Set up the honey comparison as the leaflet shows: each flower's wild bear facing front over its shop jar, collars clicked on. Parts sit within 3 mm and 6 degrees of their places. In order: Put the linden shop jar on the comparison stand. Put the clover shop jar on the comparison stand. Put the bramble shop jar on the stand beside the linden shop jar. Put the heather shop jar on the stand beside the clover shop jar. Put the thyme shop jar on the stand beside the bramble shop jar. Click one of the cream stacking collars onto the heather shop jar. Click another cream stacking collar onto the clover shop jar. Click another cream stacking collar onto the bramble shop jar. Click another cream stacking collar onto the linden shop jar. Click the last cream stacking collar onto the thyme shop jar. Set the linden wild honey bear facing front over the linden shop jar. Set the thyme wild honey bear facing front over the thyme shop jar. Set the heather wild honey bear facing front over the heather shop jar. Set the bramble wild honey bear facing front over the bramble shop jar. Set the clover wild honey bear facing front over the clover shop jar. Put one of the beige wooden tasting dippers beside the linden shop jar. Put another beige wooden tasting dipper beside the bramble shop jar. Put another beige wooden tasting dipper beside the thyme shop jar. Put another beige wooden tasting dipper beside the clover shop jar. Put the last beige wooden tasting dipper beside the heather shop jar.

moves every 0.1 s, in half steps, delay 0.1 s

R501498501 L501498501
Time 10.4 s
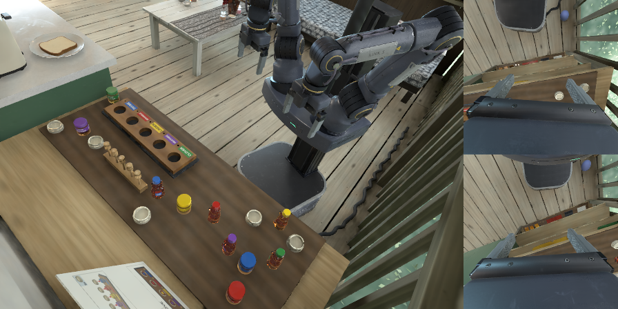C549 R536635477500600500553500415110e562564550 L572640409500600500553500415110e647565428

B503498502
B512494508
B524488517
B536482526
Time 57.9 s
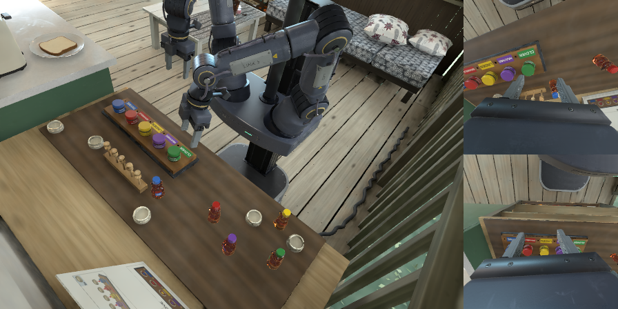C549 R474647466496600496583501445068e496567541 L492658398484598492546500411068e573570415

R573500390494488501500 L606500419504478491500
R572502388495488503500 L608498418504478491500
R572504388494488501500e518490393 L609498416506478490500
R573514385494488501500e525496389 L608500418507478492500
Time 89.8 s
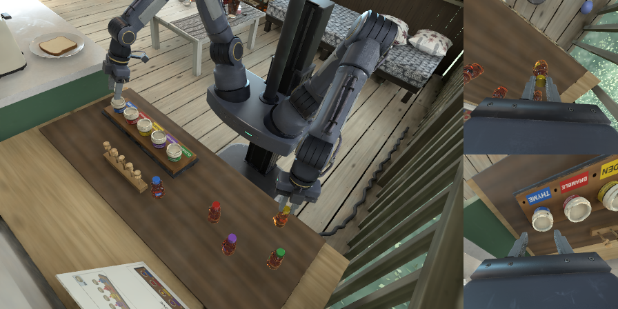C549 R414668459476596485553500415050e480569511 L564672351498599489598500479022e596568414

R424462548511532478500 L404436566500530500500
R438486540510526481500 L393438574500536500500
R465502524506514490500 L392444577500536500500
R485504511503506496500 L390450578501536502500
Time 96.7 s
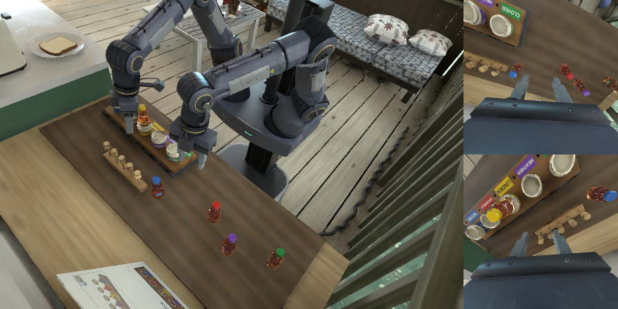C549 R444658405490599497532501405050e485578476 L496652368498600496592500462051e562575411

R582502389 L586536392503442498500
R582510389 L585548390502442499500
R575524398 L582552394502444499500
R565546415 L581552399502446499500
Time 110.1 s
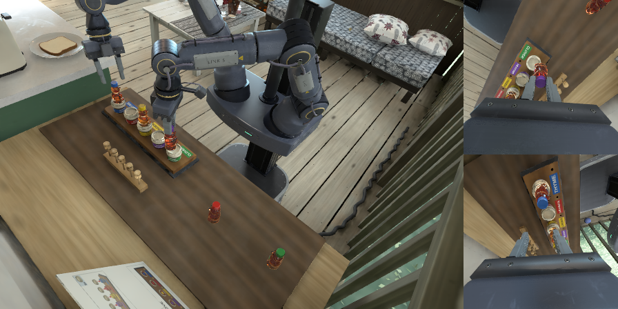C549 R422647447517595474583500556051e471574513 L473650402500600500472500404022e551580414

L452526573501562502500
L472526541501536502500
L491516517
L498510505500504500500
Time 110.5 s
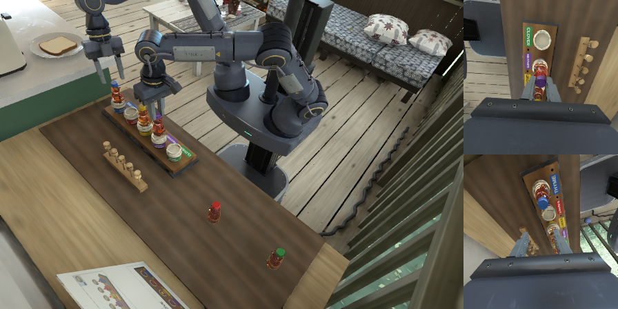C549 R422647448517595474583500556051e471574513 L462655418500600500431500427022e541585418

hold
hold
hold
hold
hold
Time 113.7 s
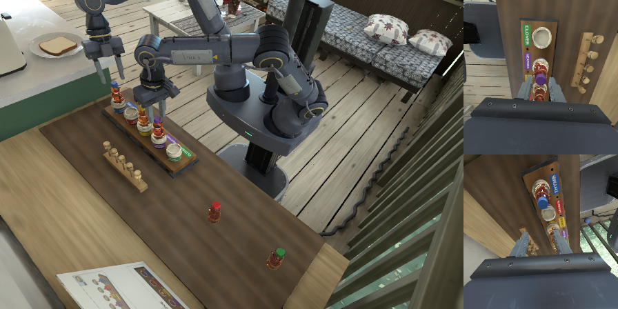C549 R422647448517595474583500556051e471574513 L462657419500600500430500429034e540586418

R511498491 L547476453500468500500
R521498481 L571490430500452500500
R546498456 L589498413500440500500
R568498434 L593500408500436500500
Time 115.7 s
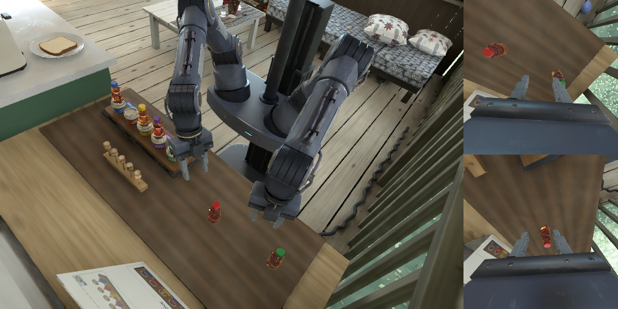C549 R500665368517595475583499556051e490588459 L547662332500600500597500478050e581578398

R569520431 L552538450497462499500
R545516458 L525526475497480499500
R521510481 L508514493
R506506494 L504506500
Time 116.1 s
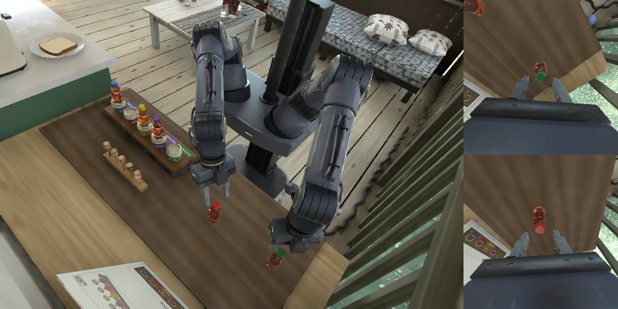C549 R514669354517595475583500556051e501600446 L558670320500600500600500505050e581584391

hold
R499500503 L499498503500500500500
hold
hold
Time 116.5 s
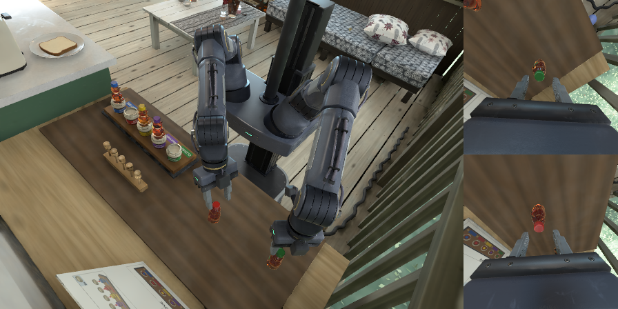C549 R516671352517595474583500556051e501602445 L559672320500600500600500507050e581585390

hold
hold
L499498503
R498498505 L497498504
L497498506
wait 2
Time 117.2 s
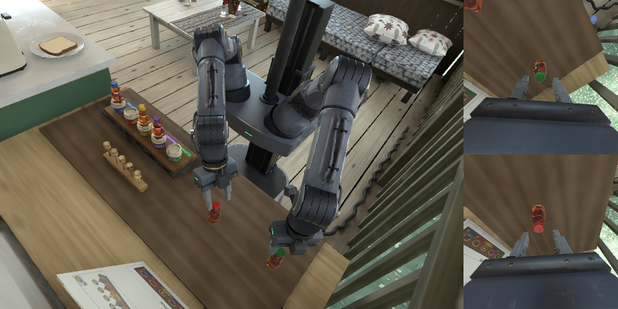C549 R515671352517595474583500556051e501601445 L558672320500600500600500507050e581585390

R499498503
R499498503500500500488
R498506501
R496516500
R496522500
R497520502
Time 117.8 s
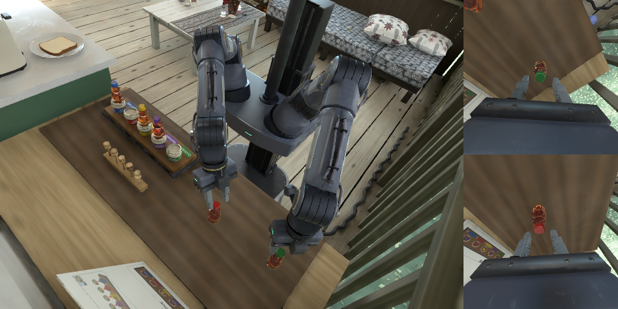C549 R515673352517595474583500556039e501602444 L558672320500600500600500507050e581585390

R499516503
hold
R501502502
R499498503500500500478
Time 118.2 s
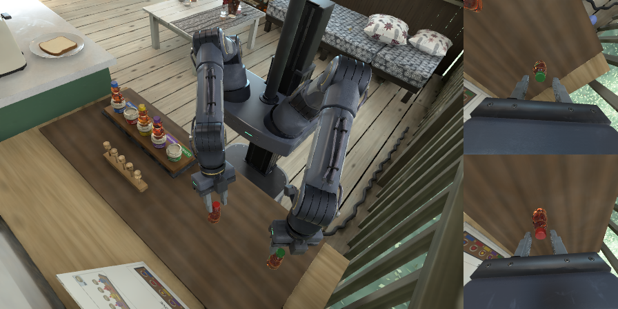C549 R515676352517595475583500556039e500603444 L558672320500600500600500507050e581585390

hold
R500498504
hold
hold
hold
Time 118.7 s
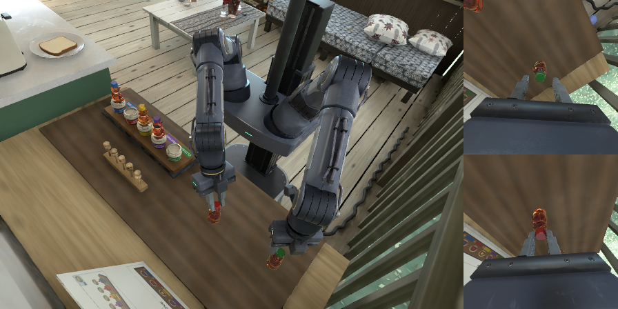C549 R515676352517595475583500556022e500604444 L558672320500600500600500507050e581585390

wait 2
R501494502498500501494
R499486503
R495468507500504500500
R485454518500510500500 L499496503
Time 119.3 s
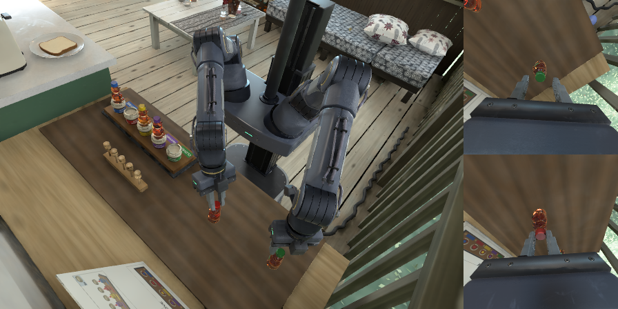C549 R515676352517595474583501556021e501603444 L558672320500600500600500507050e581585390

R464442541499526498500
R442438565500542500500e489418566
R422434585500556500500e492408583
R415434594500564500500e498412591
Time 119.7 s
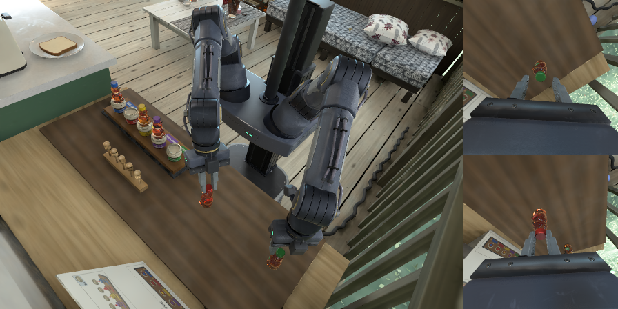C549 R506664361511595471593500536021e499592453 L558672320500600500600500507050e581585390

R413438598500564500500
R409436599503566501500
R412438600503566501500
R410436601502566499500
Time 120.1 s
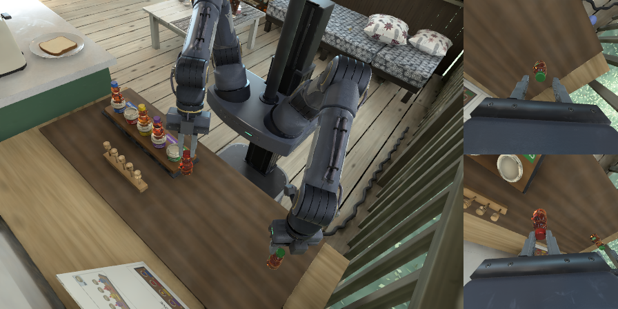C549 R490652378499595469600500496021e498575472 L558672320500600500600500507050e581585390

R412436600500566500500
R409438599501566502500
R412442600501564502500
R411450603503566501500
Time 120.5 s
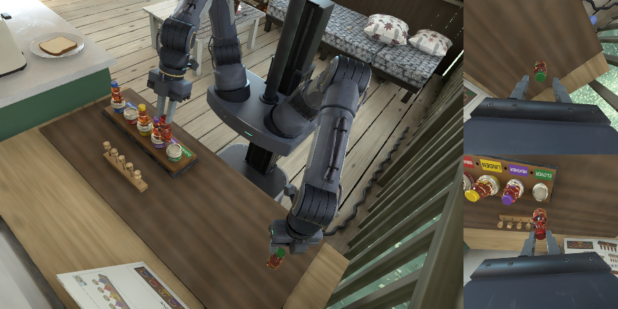C549 R472640398485595473587500451021e500567489 L558672320500600500600500507050e581585390

R413466602502566499500
R411480603500566500500
R413490602501564502500
R416498603501564502500
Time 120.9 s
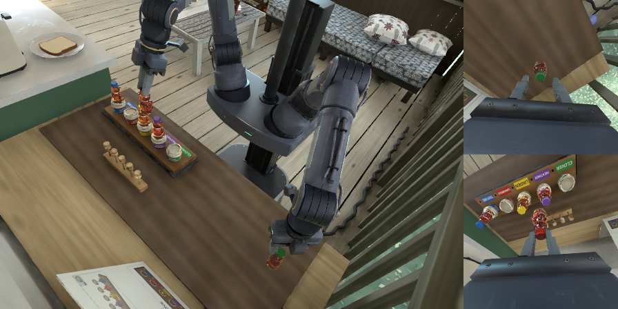C549 R451632422474595484551499414021e499564501 L558672320500600500600500507050e581585390

R416510603503566501500
R422524594500560500500
R440550573500546500500
R461574549500530500500
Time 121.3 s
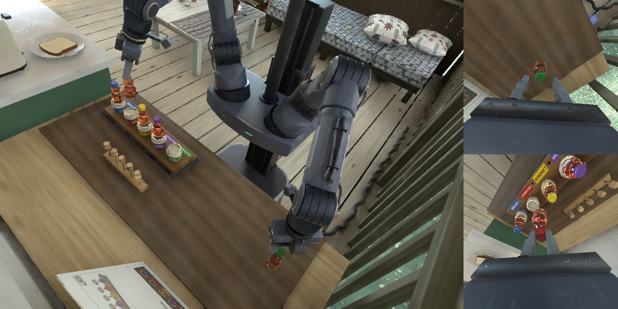C549 R435636441470595497509500400021e497563506 L558672320500600500600500507050e581585390

R482584526501516502500e498506464
R496578509
R501556502
R501532502
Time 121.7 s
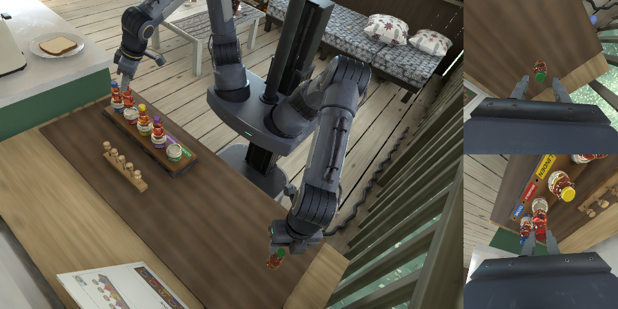C549 R431651446469595501499500400021e496564500 L558672320500600500600500507050e581585390

hold
hold
R501498502
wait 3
R503498501
hold
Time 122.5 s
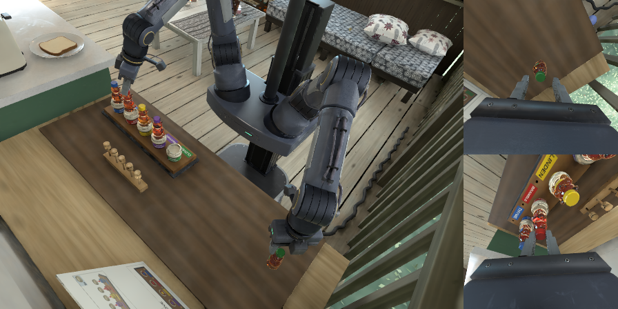C549 R431655446469595500499500400021e496565499 L558672320500600500600500507050e581585390

hold
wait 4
R501500502 L501502502500500500488
R501502502 L501506502
R502502499 L499510503
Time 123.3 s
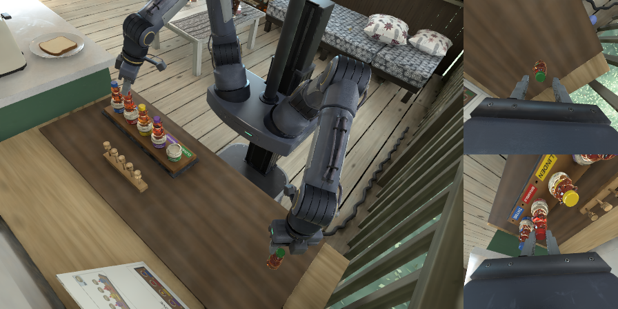C549 R431655445469595500499500400021e496565498 L558672320500600500600500507050e581585390

R502502499 L499510503
R503502501 L499510503
R501506502 L499510503
R501508502 L499510503
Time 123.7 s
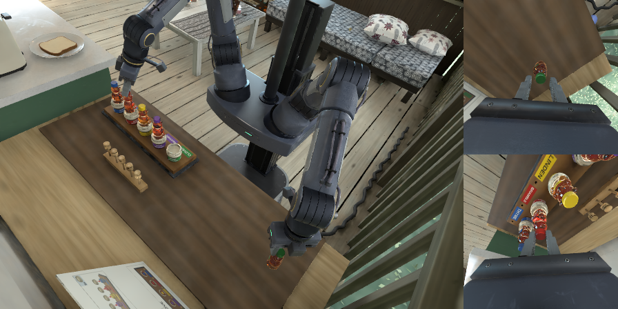C549 R432656445469595500499500400021e496565498 L558674320500600500600500507038e580586389

R501508502 L499510503
R501508502 L501510502
R501508502 L501506502
R501506502 L501502502
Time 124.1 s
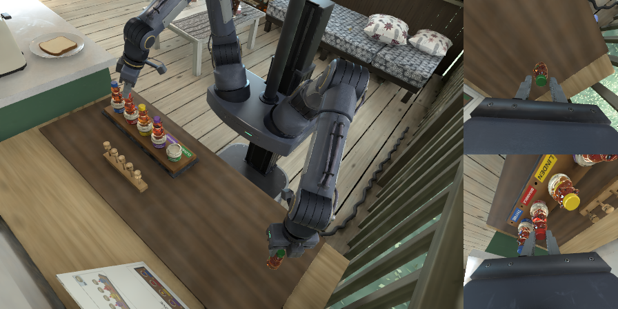C549 R432658445469595500499500400021e496565497 L558676320500600500600500507038e580586389

hold
hold
L501498502500500500479
R499500503
L501500502
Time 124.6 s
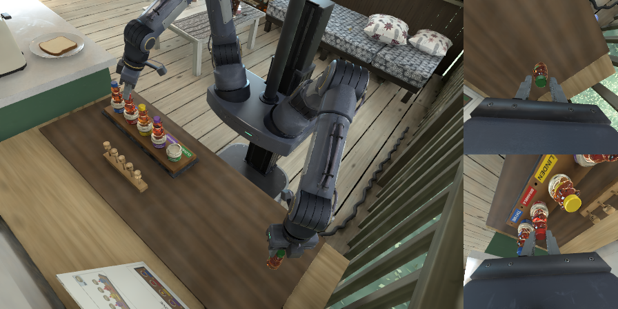C549 R432659445469595500499500400021e495565496 L558677320500600500600500507038e580587389

hold
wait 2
R501500502500500500513 L499498503500500500493
L499498503500500500504
hold
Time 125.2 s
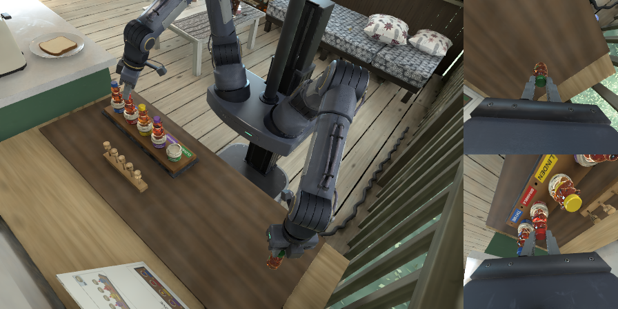C549 R432659445469595500499500400021e495565496 L558677320500600500600500507022e580587389

hold
hold
hold
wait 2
R501480502 L501494502
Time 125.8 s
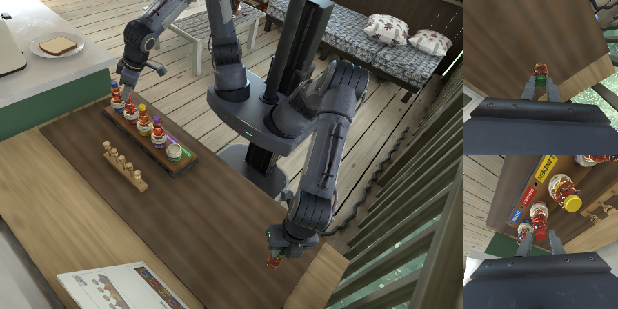C549 R432659445469595501499500400034e495565496 L558677320500600500600500507022e580587389

R501460502499500498500 L500486504
R502440499499498494500 L496470509498504501500
R502434495499496487500 L487454517500510500500
R503454485501494474500 L463442539500524500500
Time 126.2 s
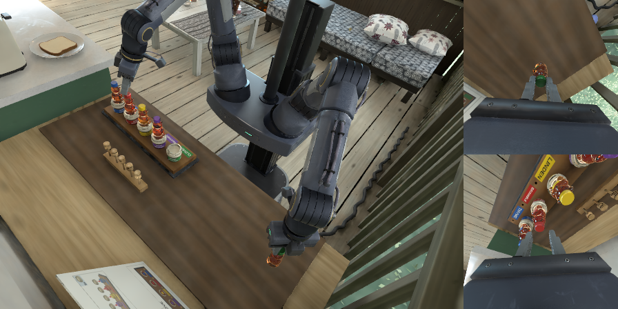C549 R432651444472596500500500400034e496565499 L557674321500600500600500505022e580585390

R503482477501492465500 L440436564500536500500
R503500477502490462500 L417436586500548500500
R503500485501492469500 L412438596500554500500
R502502492500496484500 L409442599500556500500
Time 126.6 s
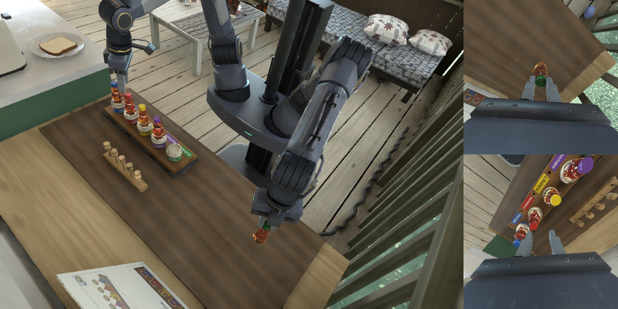C549 R432647440495600500506500400034e490567495 L544661335500600500597500478022e581578398

R503502498499500494500 L407450600500556500500
L409468599502556499500
L405482600502558499500
L408494598502556499500
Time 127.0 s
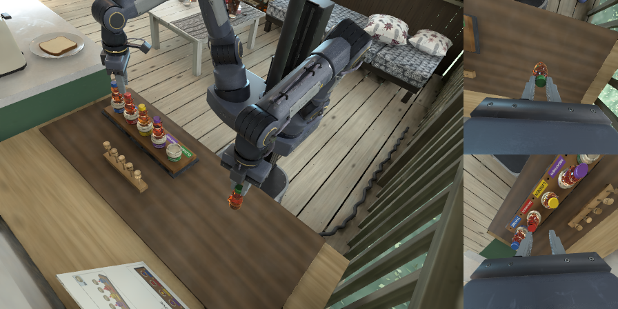C549 R433647439500600500506500400034e487569493 L527653352500600499583500445022e580572407

L406498599501558502500
R501500502 L410498597501556502500
L408498598500556500500
L408498598500556500500
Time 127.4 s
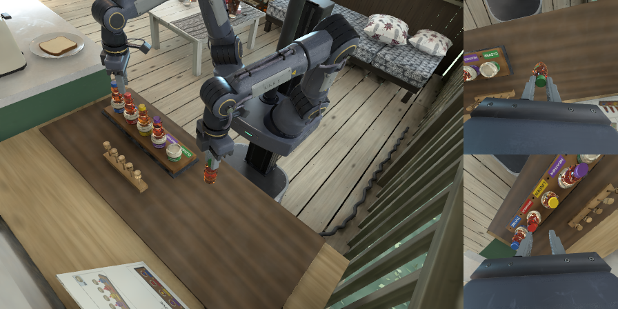C549 R433647439500600500506500400034e487569493 L506653375501600500550500414022e573572410

L407498600501558502500
L412498596501556502500
L413498595501554502500
L425502579500544500500
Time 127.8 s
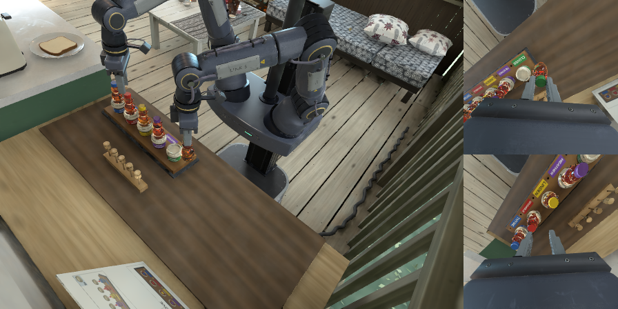C549 R433647439500600500506500400034e487569493 L487652395500600500512500401022e562574413

L444506559500534500500
L470514533500520500500
L490518515
L502514503
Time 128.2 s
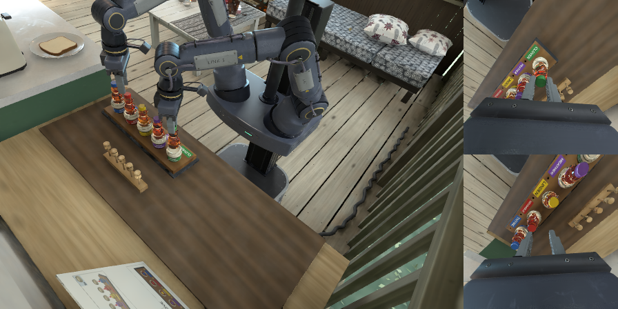C549 R432647439500600500506500400034e487569493 L476655405501600500491500400022e552578415

L503504501501500502500
L502498499
hold
hold
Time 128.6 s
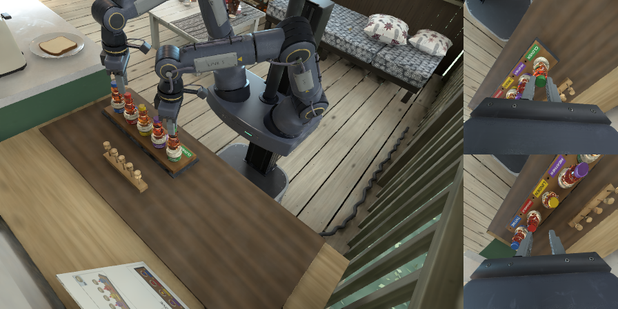C549 R433647439500600500506500400034e487569493 L476656405500600500491500400022e552578415

hold
R503498501 L503498498
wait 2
R503498501 L504498500
hold
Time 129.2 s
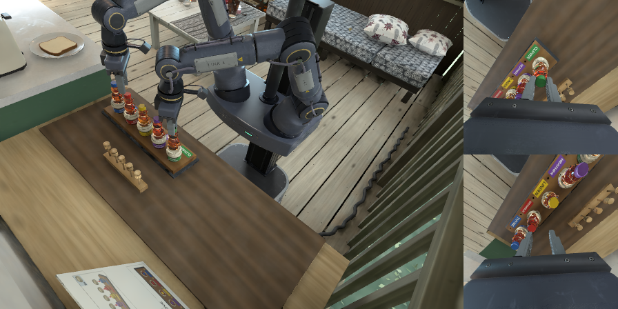C549 R433647439500600500506500400034e487569493 L477656405500600500491500400022e552578415

L503498501
hold
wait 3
L501500502
L501504502
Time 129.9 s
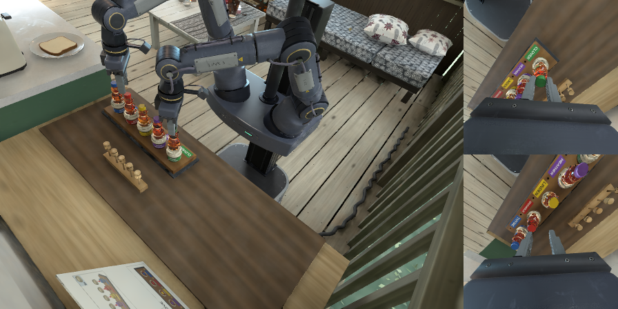C549 R433647439500600500506500400034e487569493 L477656405500600500491500400022e552578415

L501508502
L501510502
L503510501
L503510501
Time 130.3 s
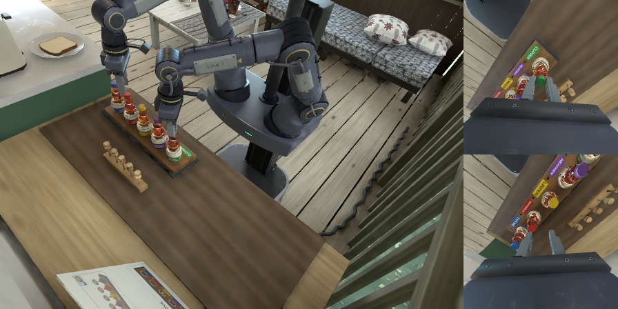C549 R433647439500600500506500400034e487569493 L476658405500600500491500400022e552579415

L503508501
L501506502
hold
L503500501498500501512
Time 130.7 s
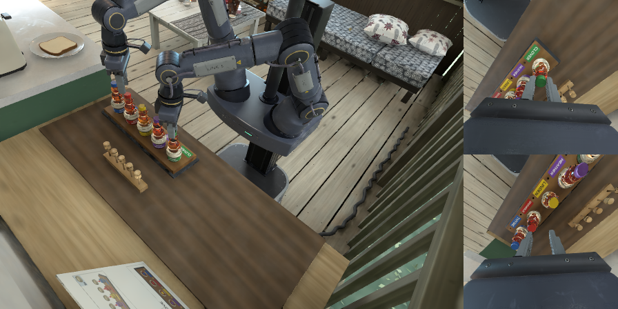C549 R433647439500600500506500400034e487569493 L476660405500600500491500400022e551579414

L503500501
L503500501500500500500
hold
hold
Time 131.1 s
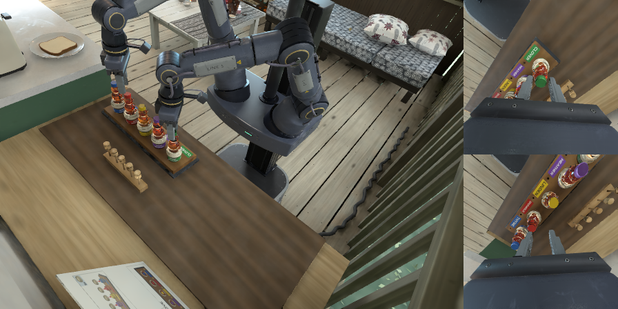C549 R433647439500600500506500400034e487569493 L477660405500600500491500400034e551579414

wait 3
L502480499
R502498499 L503460498
R503498489 L509438492499498503500
R502498476 L520432482500496504500
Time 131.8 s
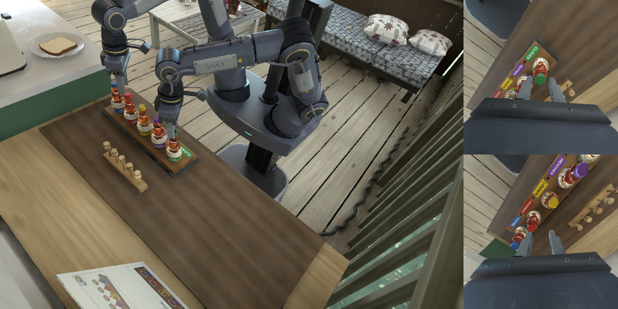C549 R433647439500600500506500400034e487569493 L477656405500600500491500400034e552578415

R501500444 L537450461500494509500
R497502414 L553478440500492512500
R498520395 L565496429501490513500
R496540395 L565498429502488515500
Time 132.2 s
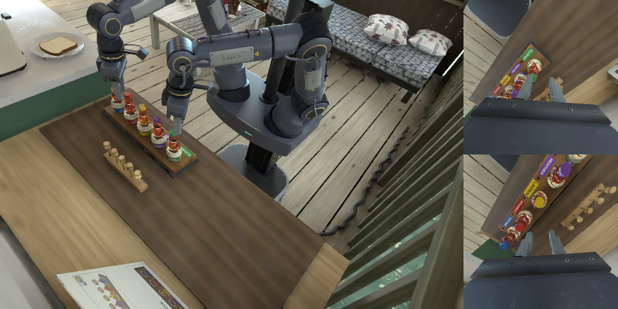C549 R432647431500600500506500400034e486573484 L482647399496600500494500400034e562574413

R497564396 L565498429500488516500
R497582396 L564498430499488514500
R498590411 L555498439500490512500
R498582435 L542498456500494509500
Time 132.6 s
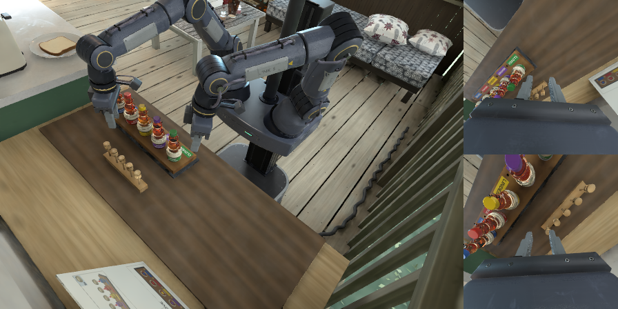C549 R431660406500600501506501400034e481587465 L496647382484599499503500400034e577571411

R498558464 L524498477498496505500
R501534486 L511502491
R500510500
hold
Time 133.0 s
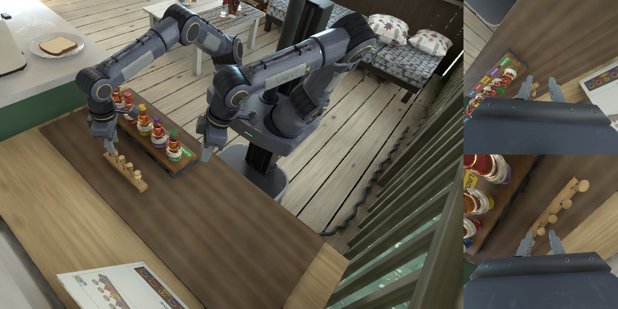C549 R431673397500600500506500400034e479597457 L502647376479598498507500400034e583570410

hold
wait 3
L499498503
R499498503
hold
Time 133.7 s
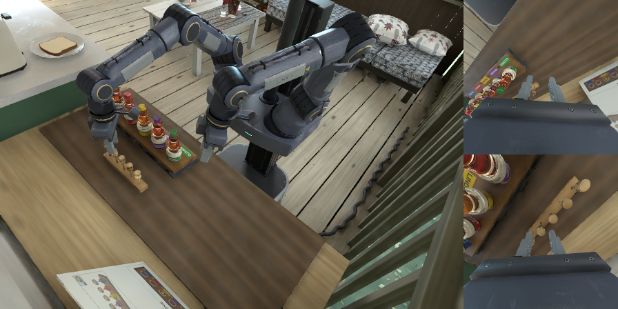C549 R431673397500600500506500400034e478597457 L502647376479598498507500400034e583570410

hold
hold
R501514502
R498528501
R498532501
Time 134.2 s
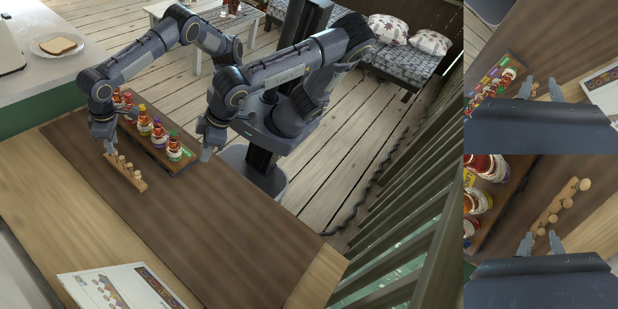C549 R431674397500600500506500400034e478597457 L502647376479598498507500400034e583570410

R500526500
R503516501 L502498503
R501508502
hold
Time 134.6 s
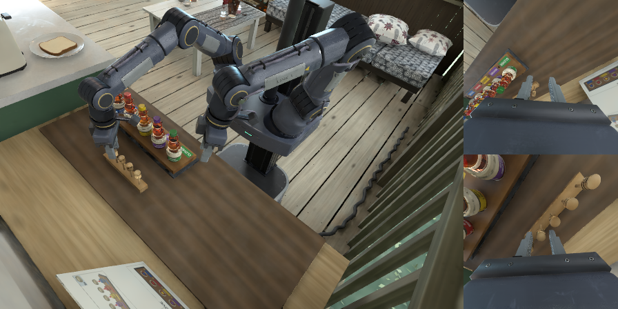C549 R430680397500600500506500400034e478599456 L502647376479598498507500400034e583570410

hold
R501498502500498500478
hold
R501500502500500500500
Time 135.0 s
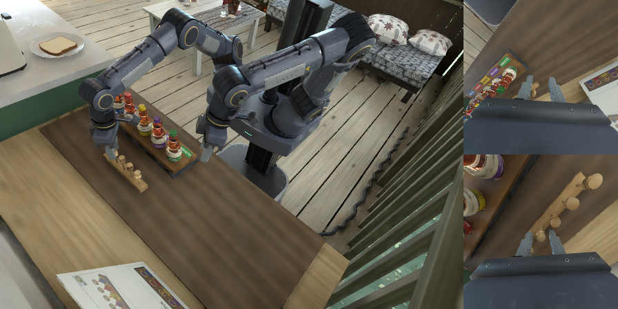C549 R430680397500600500507500400034e477599456 L502647376479598498507500400034e583570410

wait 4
R501498502500500500493
R501498502500500500504
hold
hold
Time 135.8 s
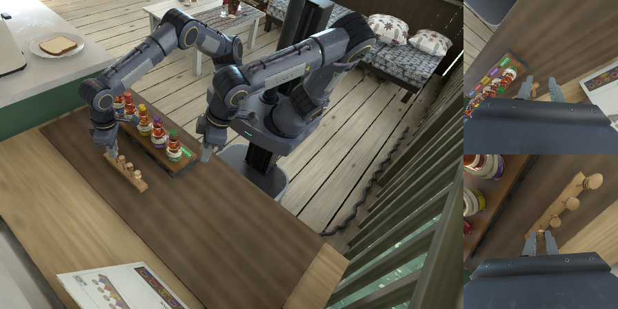C549 R430680397500600500507500400018e477600456 L502647376479598498507500400034e583570410

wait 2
R501480502
R502458503
R503426505
R508408514500496500500
R514394533500490500500
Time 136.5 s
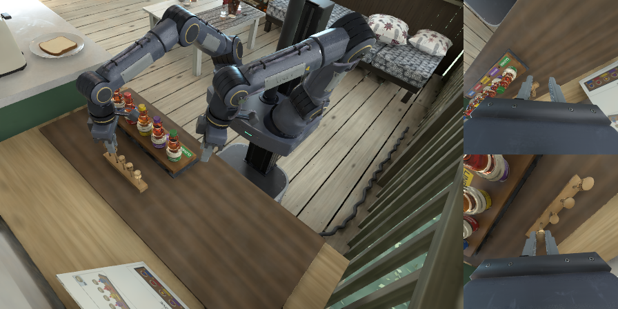C549 R430673397500600500507500400018e478597458 L502647376479598498507500400034e583570410

R519394554500484500500
R524394567500480500500
R527394572502478499500
R529396571502478499500
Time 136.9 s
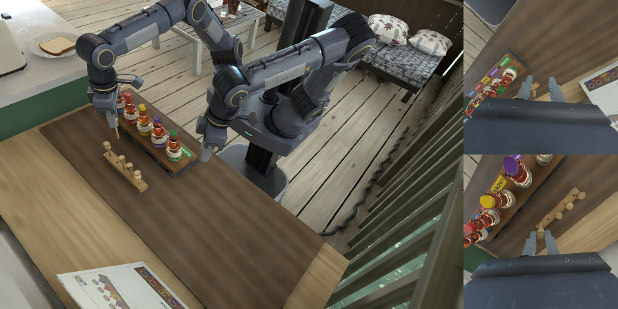C549 R433654405500600499515499401018e482584468 L502647376479598498507500400034e583570410

R530396573502478499500e530448566
R530410573502478499500
R530432573502478499500
R529478576502478499500
